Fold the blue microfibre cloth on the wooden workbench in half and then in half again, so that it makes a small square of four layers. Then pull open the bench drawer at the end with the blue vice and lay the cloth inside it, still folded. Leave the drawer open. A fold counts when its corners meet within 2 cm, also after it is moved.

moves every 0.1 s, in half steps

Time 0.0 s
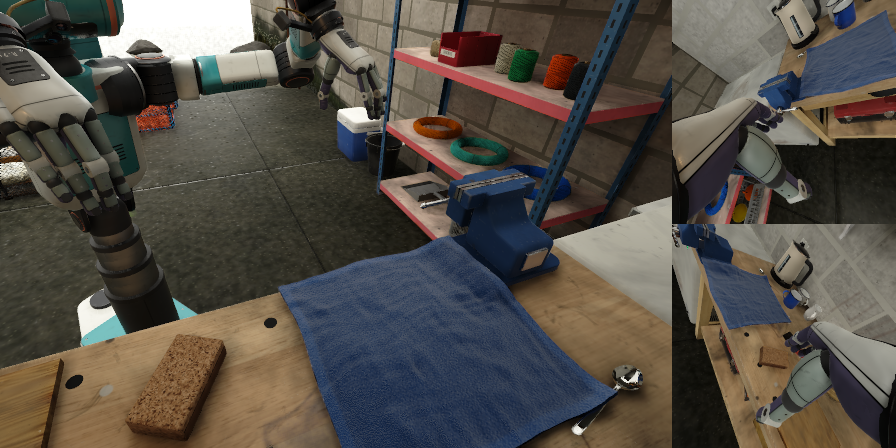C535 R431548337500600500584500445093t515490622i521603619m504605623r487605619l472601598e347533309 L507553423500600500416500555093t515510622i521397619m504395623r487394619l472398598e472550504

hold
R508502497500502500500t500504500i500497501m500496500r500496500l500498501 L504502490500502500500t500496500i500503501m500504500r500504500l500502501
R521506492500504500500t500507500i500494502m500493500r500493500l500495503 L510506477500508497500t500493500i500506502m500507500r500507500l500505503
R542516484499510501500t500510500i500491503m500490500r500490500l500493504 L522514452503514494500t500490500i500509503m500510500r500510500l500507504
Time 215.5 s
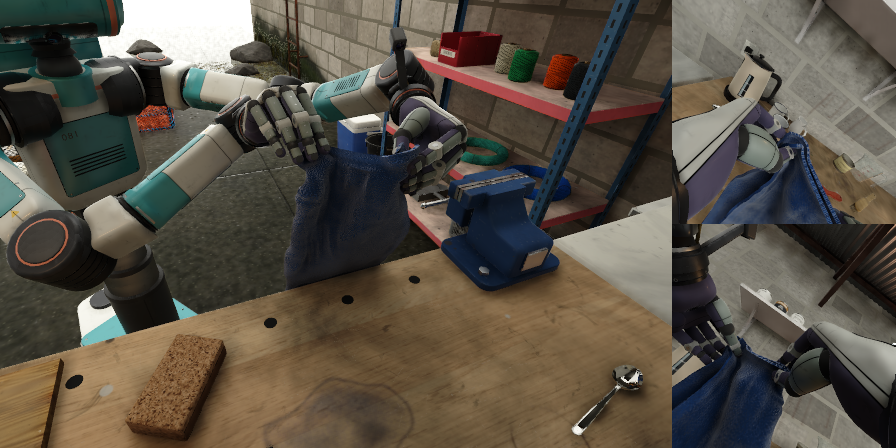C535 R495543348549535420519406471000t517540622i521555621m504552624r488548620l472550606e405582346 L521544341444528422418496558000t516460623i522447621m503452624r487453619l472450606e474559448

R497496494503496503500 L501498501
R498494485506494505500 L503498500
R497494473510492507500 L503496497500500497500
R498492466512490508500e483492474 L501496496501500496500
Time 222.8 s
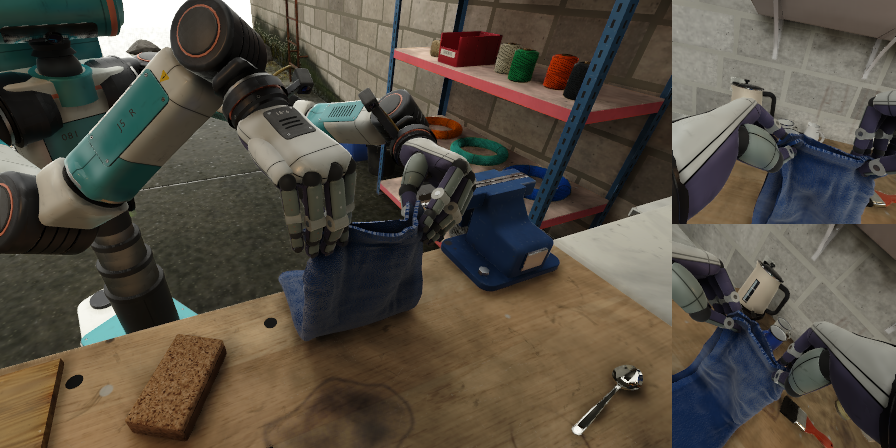C535 R499555322518596480565473429000t517540623i521555621m504551623r488548620l472550606e407564342 L525558331463550421428538558000t517460623i522446621m503452624r487453619l472450606e470564439

R489534525499502499500 L488528519500518470500
R485534532e488534495 L487528526500522473500
R481532536499502499500 L485524532501524472500
R481528536499504499500 L482524535503524473500
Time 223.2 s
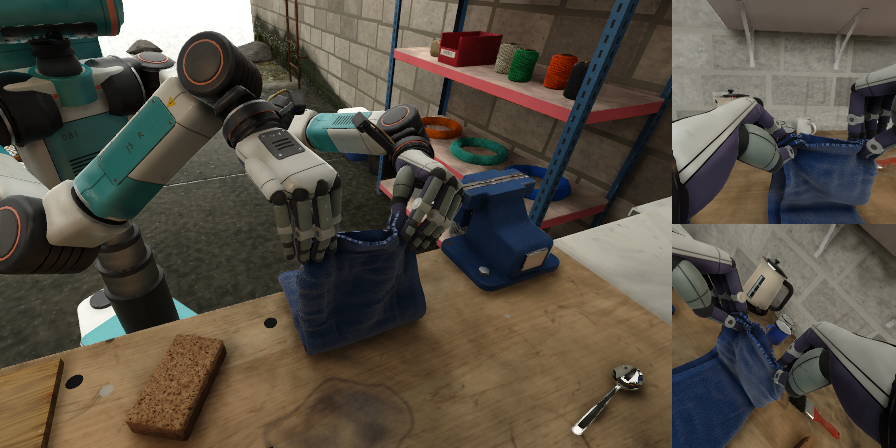C535 R496562328519596479564471428000t517540623i521555621m504551623r488548620l472550606e405572341 L522564335463557426445550566000t517460623i522446621m503452624r487453619l472450606e470568442

R485528538 L485524538503522473500
R486528539499502501500 L486524536501522472500
R485528538 L485526535501522472500
R487526532500502500500 L485524532501522472500
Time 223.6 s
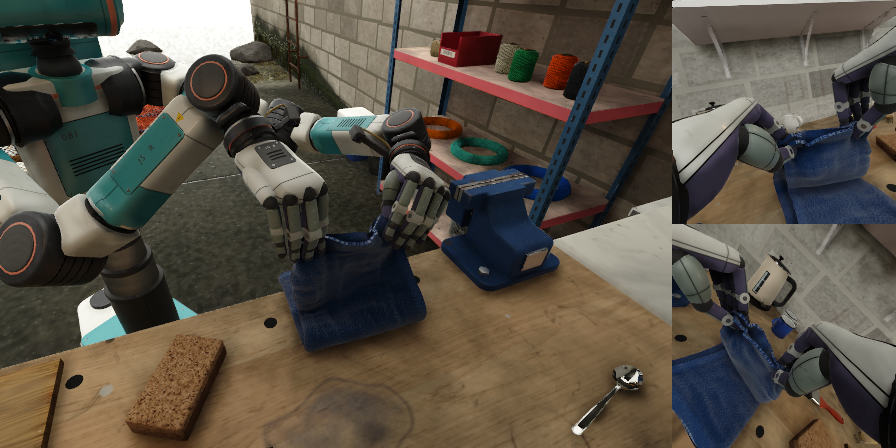C535 R493570337519595477562470427000t517540623i521555621m504551623r488548620l472550606e404579343 L519571344465567434472560575000t517460623i522446621m503452624r487453619l472450606e471572446

R490520523 L489518525501522472500
R492514515500502503500 L491514516501522472500
R494514513500504506500 L491512510503522470500
R495516514500504506500 L492512512503522470500
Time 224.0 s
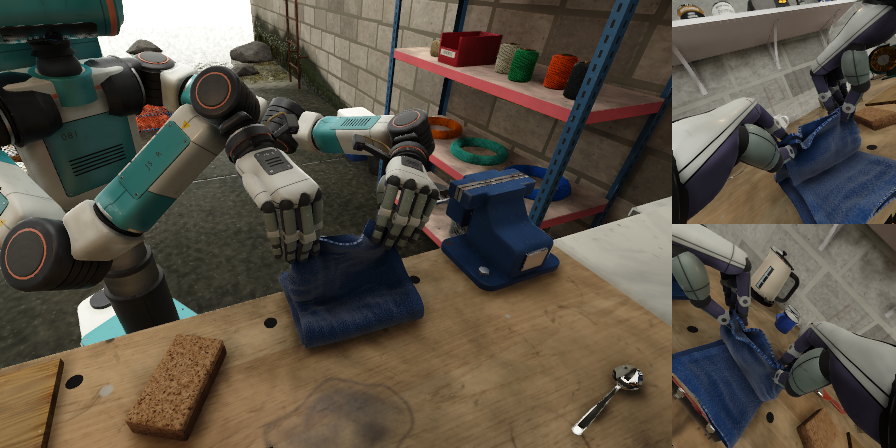C535 R491574341517596477561471426000t517540623i521555621m504551623r488548620l472550606e404582345 L517575348471575440499562578000t518460623i522446621m503452623r487453619l472450606e471570444

R495516512500502506500 L492512512501522472500
R493514510500502506500 L492512512501520472500
R495514512502504504500 L492512512503518470500
R495514512502504504500 L492514512501518469500
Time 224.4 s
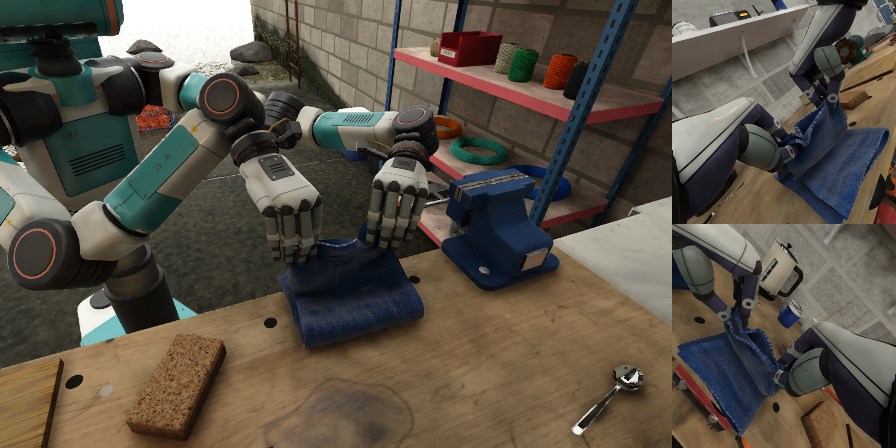C535 R490578343513596477560474424000t517540623i521555621m504551623r488548620l472550606e405583346 L515578351479581445524559577000t518460623i522446621m503453623r487453619l472450606e471567443

R495514509500502506500 L493512510501518469500
R496514507500502506500 L493512510503518470500
R496516510502504504500 L493514510503520470500
R495518512502504504500 L493516510503522470500
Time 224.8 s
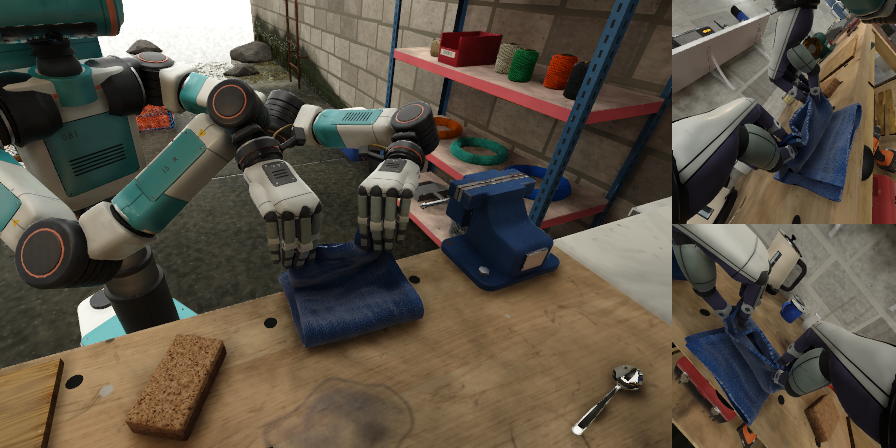C535 R489581345509597477559476423000t517540623i521555621m504551623r488548620l472550606e406584348 L514582353491585448548549572000t518460623i522446621m503453623r487453619l472450606e471566442

R495518512500502506500 L493516510503522470500
R493516510500502506500 L492516512503522470500e503490503
R495518509502504504500 L495518512503522473500
R498516509500504503500 L499514510503518476500
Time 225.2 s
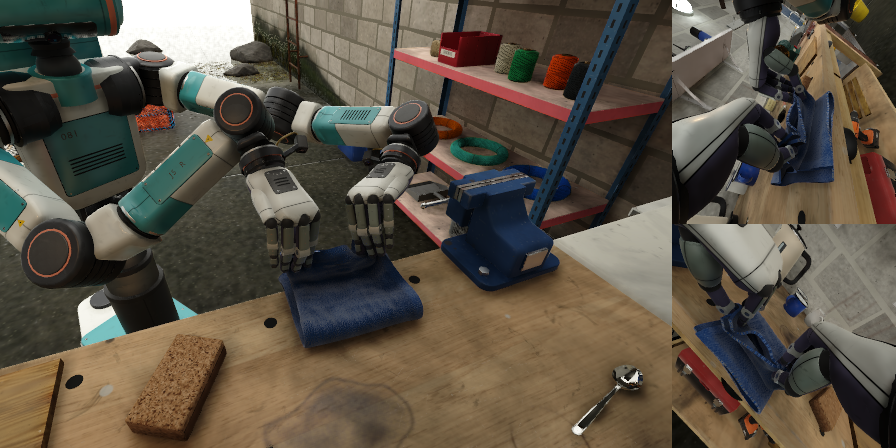C535 R488586348505597478558479421000t517540623i521555621m504551623r488548620l472550606e405586350 L513586355501587450570535563000t519460623i522446621m503453623r487453619l472450606e471564442

R497510506500502503500 L497510506503514481500
R497504503 L499504504502508489500
R497502500
L501500501
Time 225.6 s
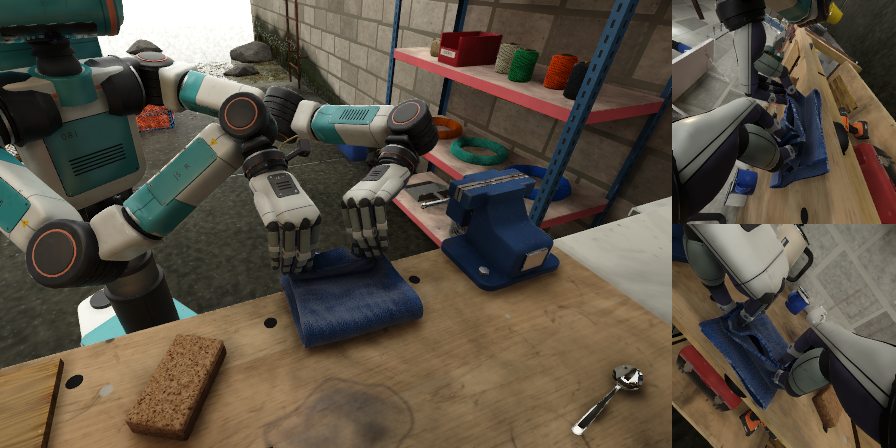C535 R488587349504597478558480421000t517540623i521555621m504551623r488548620l472550606e406587351 L513587356505587451577528558000t519460623i521446621m503453623r487453619l472450606e471563442

L500500500
hold
hold
R500488494 L504490496497494500500
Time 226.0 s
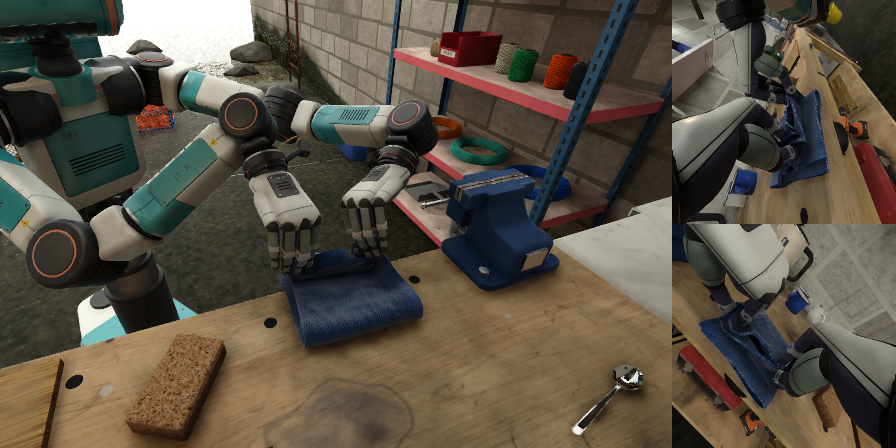C535 R488587349504597478558480421000t517540623i521555621m504551623r488548620l472550606e406587351 L513588356505587451577528558000t519460623i521446621m503453623r487453619l472450606e471563442

R502476486499498499500 L507478490496488502500
R507458477e503472484 L510462480492480503500
R510444468497498497500e506460481 L514448470489474506500
R512440463497496494500 L517444467488470508500
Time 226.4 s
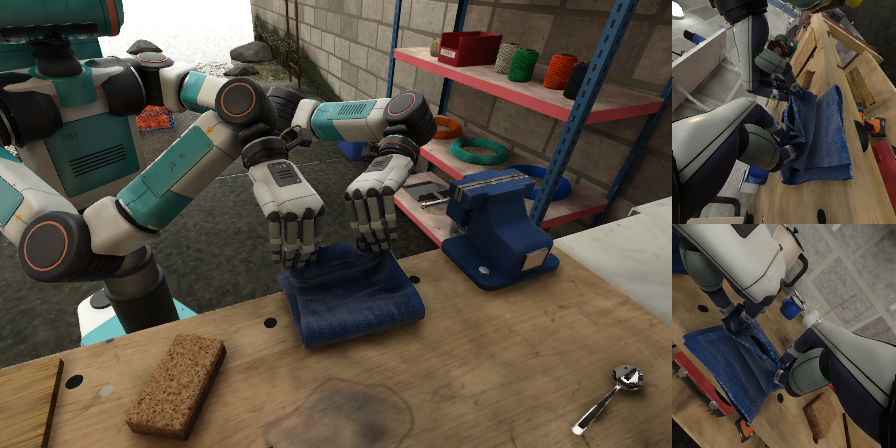C535 R490579344505597476558478422000t517540623i521555621m504551623r488548620l472550606e407581348 L515580352509585447568534565000t519460623i522446621m503453623r487453619l472450606e472564443

R515442457497496494500 L518444462486468506500
R517446451498496496500 L520452456486466506500
R520452448497496497500 L523456451486468506500
R518460444496496496500 L523462448486468506500
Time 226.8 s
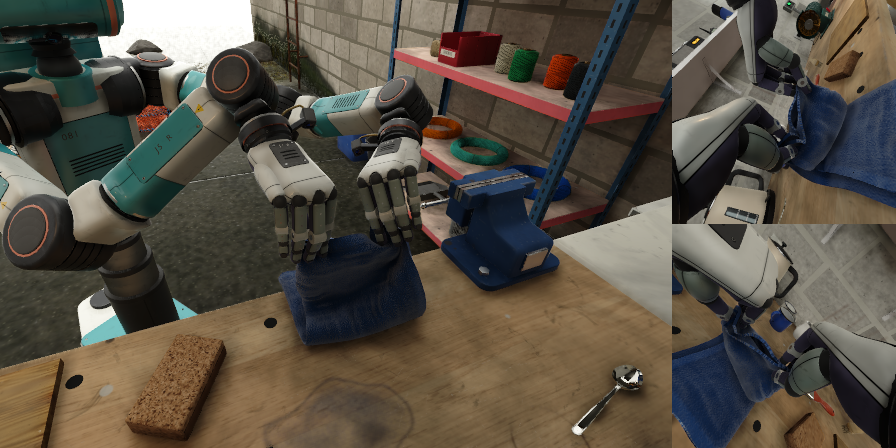C535 R494568334509596475560475424000t517540623i521555621m504551623r488548620l472550606e408573345 L519569342517580442550543575000t518460623i522446621m503453623r487453619l472450606e471562441

R518466444497496494500 L521468446486468506500
R518474444497496494500 L523476448488470505500
R518480444497498494500 L523482448489472503500
R515488454498498496500 L519488458492478503500
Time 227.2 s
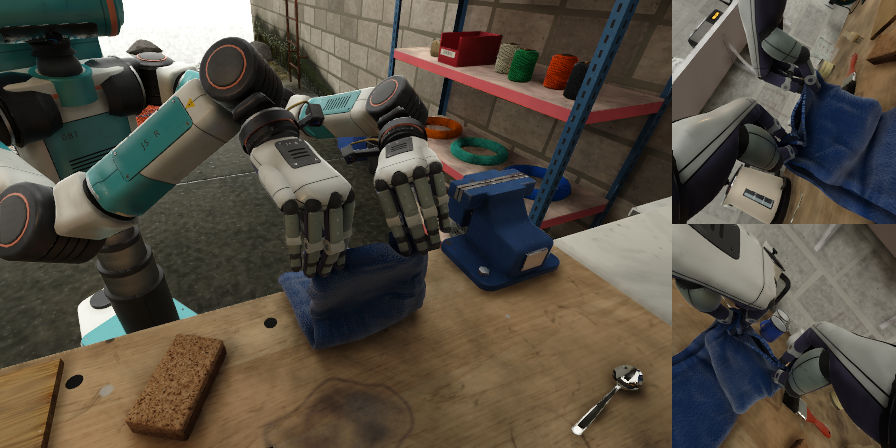C535 R499563322513596473561471426000t517540623i521555621m504551623r488548620l472550606e408567343 L523564330527576440531552580000t518460623i522446621m503453623r487453619l472450606e468560434

R507494471 L513494474494484503500
R498496496 L506500497497494500500
R492502515 L498506517501506499500
R484512529500502503500 L492514533506516497500
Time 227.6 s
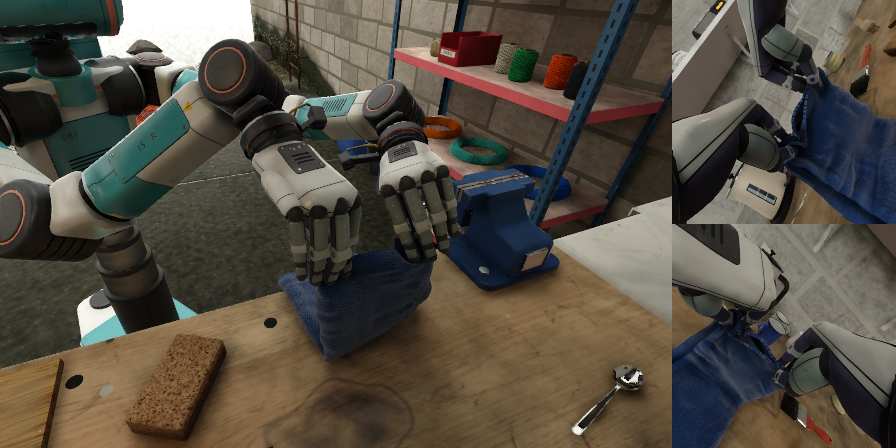C535 R500563320513595473561471427000t517540623i521555621m504551623r488548620l472550606e408567343 L524564328528575440528553580000t518460623i522446621m503453623r487453619l472450606e467560433

R478518542502504504500 L485518546510524495500
R476522551502504504500 L483522552511526494500
R477524552502504504500e496524504 L484524553511526494500e514504532
R477528552504504504500 L484528553511526497500
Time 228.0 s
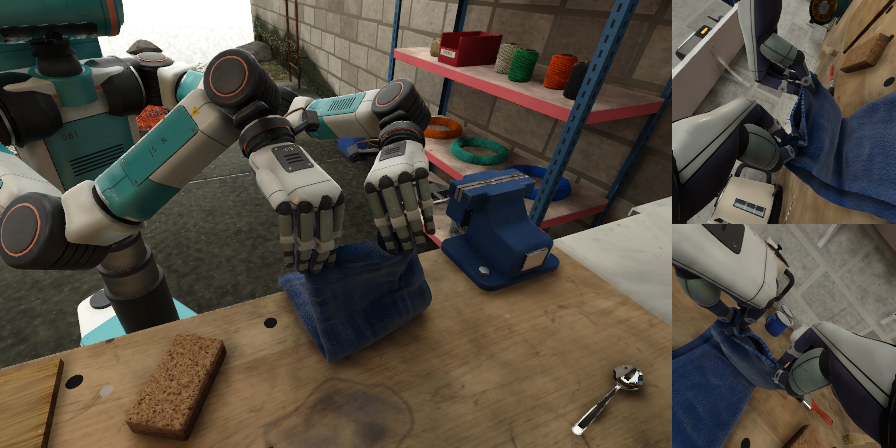C535 R496569330510596474560473425000t517540623i521555621m504551623r488548620l472550606e407573344 L520569338520579442546545576000t518460623i522446621m503453623r487453619l472450606e470562439

R477530549504504504500 L483530552511526497500
R481534545502502504500 L485534546512526495500
R484534539502502504500 L488534540512524495500
R486534533503502506500 L489532533510522495500
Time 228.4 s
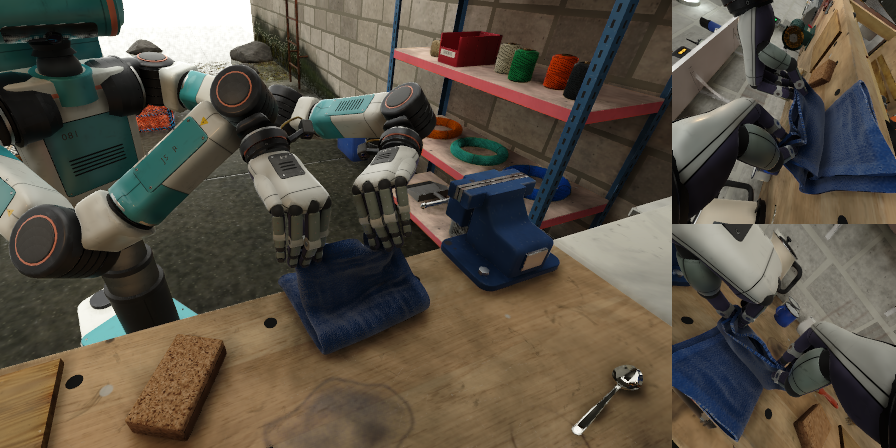C535 R492575339508597475559476423000t517540623i521555621m504551623r488548620l472550606e407579347 L517576347512582445561538570000t518460623i522446621m503453623r487453619l472450606e472563442

R487534529502502504500 L492534530508520497500
R487536526503504503500 L493536526510518495500
R487536523503504503500 L491534522508516494500
R490528518 L493528520507514495500
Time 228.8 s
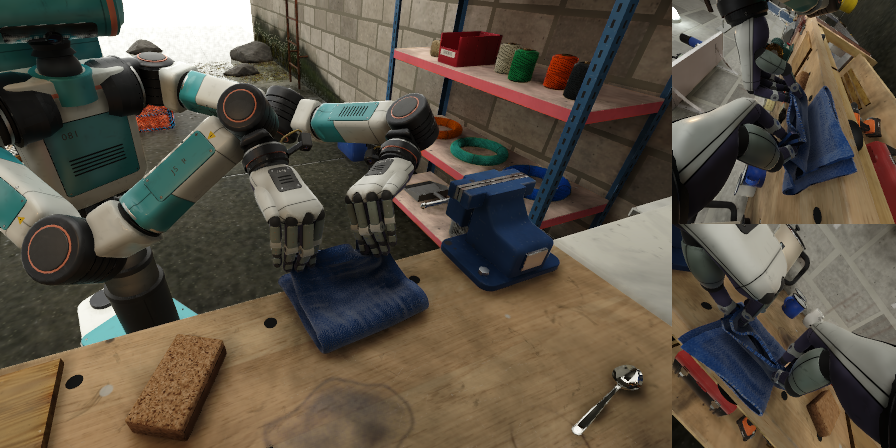C535 R489584346504597477558479421000t517540623i521555621m504551623r488548620l472550606e406584350 L514584354507586449573530561000t519460623i522446621m503453623r487453619l472450606e471563442

R492522515500500503500 L495522517506510497500
L498510509
L499502504
R497500500 L501500501501500499500
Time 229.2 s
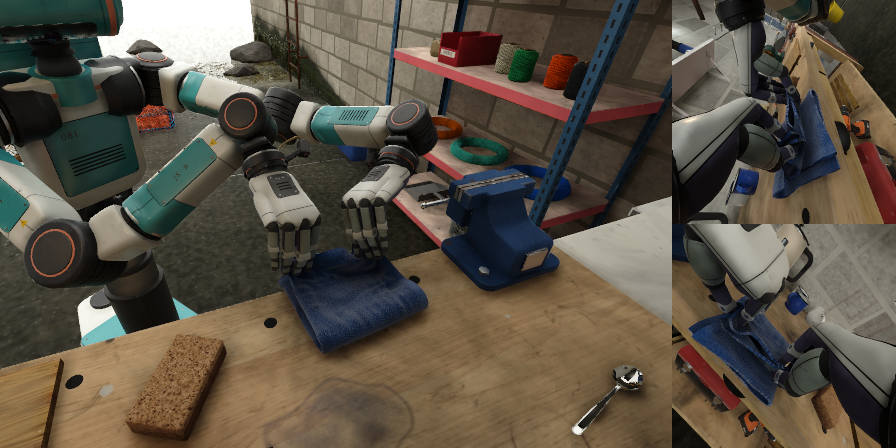C535 R488587348503597477558479421000t517540623i521555621m504551623r488548620l472550606e406586350 L513587356506587450577528558000t519460623i522446621m503453623r487453619l472450606e471564442

R500500500 L503500503
hold
L501498501500498500500
hold
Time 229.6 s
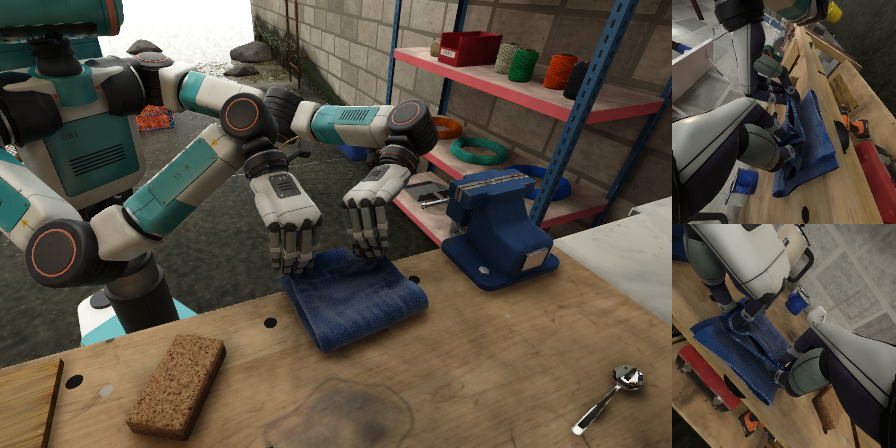C535 R489587348503597477558480421000t517540623i521555621m504551623r488548620l472550606e406586350 L513587356506587450577528558000t519460623i522446621m503453623r487453619l472450606e471564442

R497498500
R496498499500502500500
R496500499501502501500 L501500501501500499500
R499502499504500504500 L500502503504500496500
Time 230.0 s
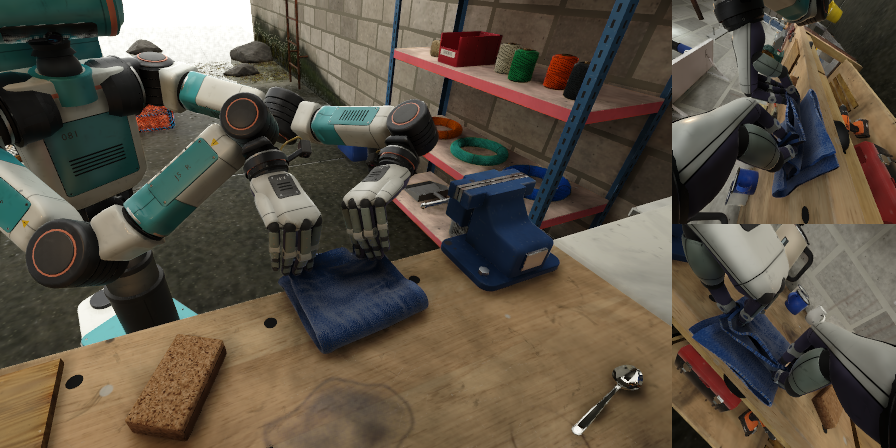C535 R488587348503597478557480421000t517540623i521555621m504551623r488548620l472550606e406586350 L513588356506587451577527558000t519460623i522446621m503453623r487453619l472450606e471564441

R500504500510500507500 L499506504508502488500
R501504499515502511500 L499510507512504481500
R501508496518504513500 L499514507513506477500
R501512493522504514500e510480501 L500518506514506475500
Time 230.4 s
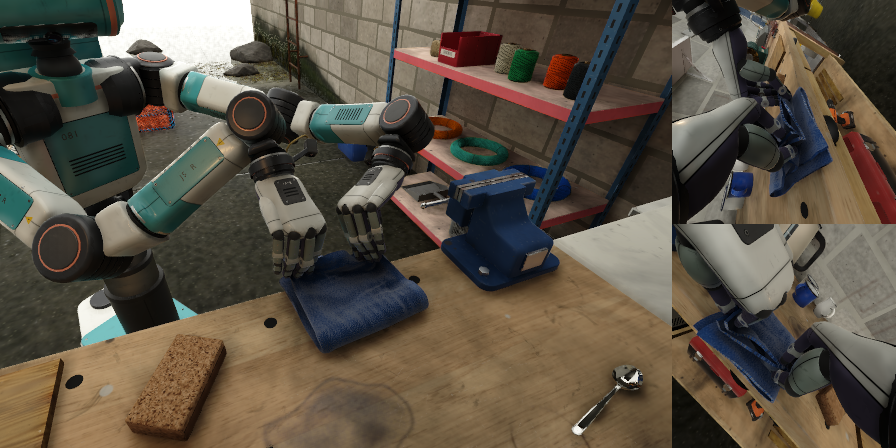C535 R489589348497599486558490419000t517540623i521555621m504551623r488548620l472550606e408585352 L513589357514589456581516557000t519460623i521446621m503453623r487453619l472450606e472565443

R500512494521502513500e508476494 L502518504514506478500
R500508494515502511500e504478493 L503512503512504484500
R498502496509502508500e503484494 L504508501508502488500
R497500497504502504500 L504504501
